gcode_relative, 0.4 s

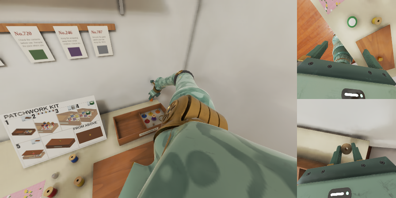R 338 -784 73, 42 -17 -89, -37 -93 1, 31. L 348 38 191, 0 0 -100, 0 -100 0, 110. Base. Head -69 37. Camera 95 -82 615, 29 -75 -60, -93 -36 0

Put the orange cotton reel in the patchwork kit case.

T1 G91 G1 X7.1 Y54.3 Z45.0 A-0.2 B-0.3 C3.5 S24.7
